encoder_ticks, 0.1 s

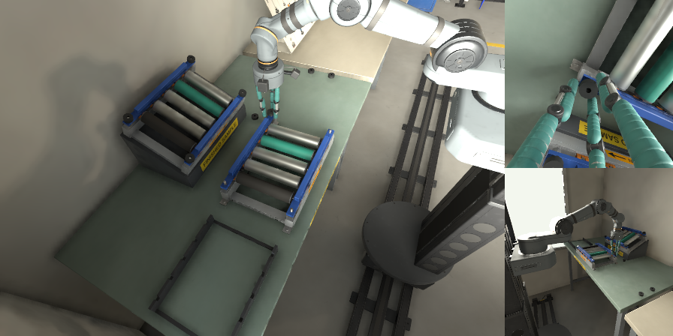R joints -3 -8 63 60 -19 67 -77, 696 97 93, 0 0 -100, -93 36 0, 35. Torso joints 866. Base. Camera 334 792 799, 34 -49 -80, -88 -46 -10
2013,1962,2760,2729,1834,2816,1177,35,866,0,0,2048

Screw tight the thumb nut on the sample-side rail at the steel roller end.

2013,1962,2759,2729,1833,2818,1176,21,866,0,0,2048
